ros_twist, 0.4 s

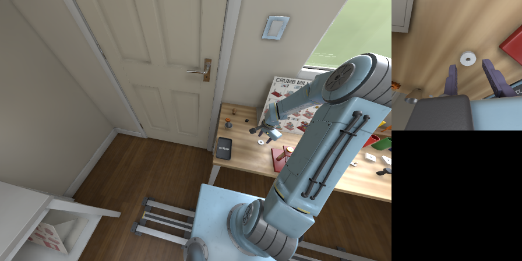R 509 -66 44, 0 -1 -100, -70 -72 0, 44. Base. Camera 12 202 660, 58 14 -80, 23 -97 0

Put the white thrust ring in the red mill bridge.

twist: {linear: {x: 0.001, y: 0.002, z: -0.013}, angular: {x: 0.00, y: 0.00, z: 0.00}}
gripper: {position: 0.044}
cmd_vel: {linear: {x: 0.000, y: 0.000}, angular: {z: 0.000}}
